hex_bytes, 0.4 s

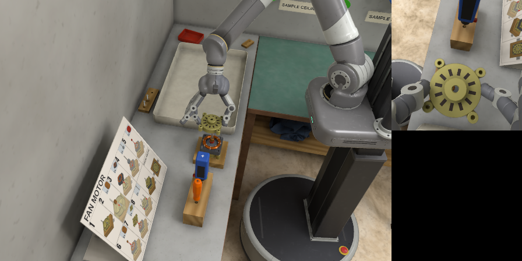R 91 1055 1015, -4 87 -49, -100 -1 7, 73, tips 0 -51 176, 30 103 173, 0 45 178, -30 94 176. Camera 1255, 2 74 67, 100 -3 0

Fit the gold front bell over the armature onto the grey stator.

72F7AB9768408017A09DC800800800800800800800800800800800800
